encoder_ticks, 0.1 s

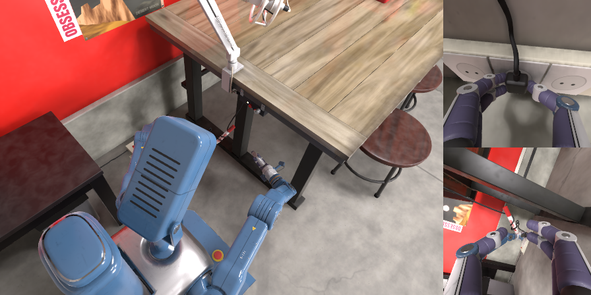R joints 113 -13 69 110 -73 15, 671 107 330, 25 97 -7, 40 -17 -90, 31, tips 0 -25 146, 12 24 147, -12 24 147. L joints 90 46 42 -43 -25 -9, 502 765 56, 10 54 -83, -99 3 -10, 29, tips 0 22 143, 12 -23 146, -12 -24 146. Torso joints 14. Camera -26 -311 1491, 43 40 -81, 71 -70 3
3329,1896,2836,3304,1223,2224,31,0,-25,146,12,24,147,-12,24,147,3068,2566,2522,1559,1758,1942,29,0,22,143,12,-23,146,-12,-24,146,14

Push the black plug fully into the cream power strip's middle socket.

3327,1895,2832,3301,1227,2228,32,0,-26,146,12,24,147,-12,24,147,3036,2557,2495,1610,1753,1910,14,0,-16,123,12,10,132,-12,8,132,13
